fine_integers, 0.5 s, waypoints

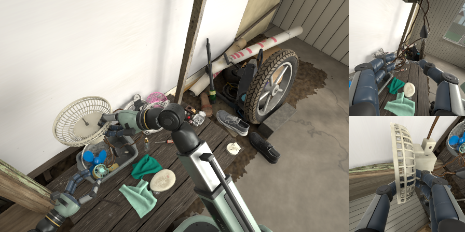R 639 -33 738, 70 55 -46, -36 -28 -89, 0, tips 0 7 138, 12 20 150, -12 19 150. L 612 77 515, 25 -97 -4, -92 -25 29, 50, tips 0 35 146, 12 -33 146, -12 -33 147. Camera 250 83 1340, 36 -43 -82, -68 -72 8
63926,-3348,73844,-18818,9168,-5558,0,0,671,13783,1151,2031,14977,-1152,1858,14963,61221,7736,51529,15185,-8515,11658,5015,0,3460,14563,1152,-3263,14643,-1151,-3266,14680

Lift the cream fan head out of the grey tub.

63884,-3381,74006,-18748,9112,-5623,0,0,3175,11320,1152,-1477,13321,-1151,-1406,13439,61209,7734,51548,15185,-8518,11659,5067,0,3445,14574,1151,-3294,14646,-1151,-3298,14683
